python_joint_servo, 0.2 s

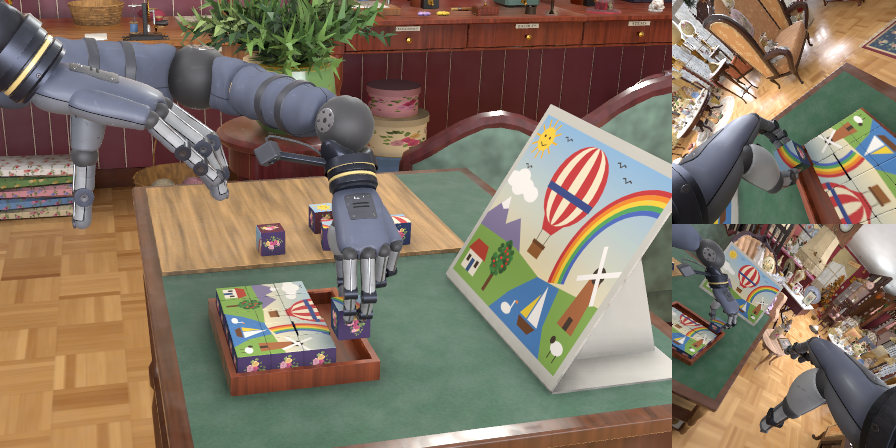R joints 77 60 -39 134 74 -92 47, 444 -195 313, 20 6 -98, 93 32 21, 96, tips 15 -12 123, 21 106 124, 4 106 125, -13 107 122, -28 104 102. L joints 82 34 -86 79 102 -56 -32, 604 82 92, 0 0 -100, -32 95 1, 36, tips 15 -20 124, 24 -71 125, 7 -71 125, -10 -42 56, -22 -41 51. Torso joints 596. Camera 670 -951 578, -8 93 -35, 100 9 2
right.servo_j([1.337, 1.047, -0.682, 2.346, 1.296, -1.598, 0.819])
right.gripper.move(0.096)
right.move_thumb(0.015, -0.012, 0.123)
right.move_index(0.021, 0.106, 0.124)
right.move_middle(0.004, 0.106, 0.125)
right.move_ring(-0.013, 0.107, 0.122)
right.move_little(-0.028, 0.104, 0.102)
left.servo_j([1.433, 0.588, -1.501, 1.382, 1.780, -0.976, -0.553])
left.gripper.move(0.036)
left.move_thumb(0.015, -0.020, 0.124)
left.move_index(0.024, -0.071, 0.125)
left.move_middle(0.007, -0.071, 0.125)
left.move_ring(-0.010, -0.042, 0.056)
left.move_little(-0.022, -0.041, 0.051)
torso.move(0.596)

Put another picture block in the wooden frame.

left.servo_j([1.421, 0.582, -1.499, 1.365, 1.779, -0.971, -0.567])
left.gripper.move(0.021)
left.move_thumb(0.016, -0.030, 0.122)
left.move_index(0.023, -0.066, 0.124)
left.move_middle(0.006, -0.067, 0.124)
left.move_ring(-0.011, -0.043, 0.056)
left.move_little(-0.021, -0.041, 0.051)
